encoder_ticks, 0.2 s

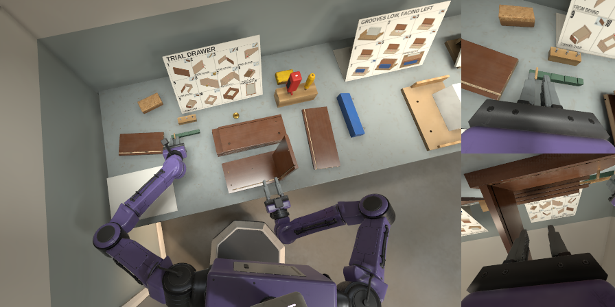R joints 78 28 46 125 -74 114 -97, 428 -35 935, 95 31 -8, -31 95 0, 40. L joints 46 69 107 100 0 53 68, 600 408 871, 74 22 -63, 29 -96 1, 16. Torso joints 802. Base. Camera 274 109 2008, 24 3 -97, 7 -100 -1
2931,2362,2566,3472,1210,3344,949,40,2570,2828,3267,3187,2051,2656,2826,16,802,0,0,2048

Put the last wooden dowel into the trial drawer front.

2930,2362,2566,3472,1209,3344,950,40,2555,2814,3261,3165,2012,2640,2857,16,802,0,0,2048
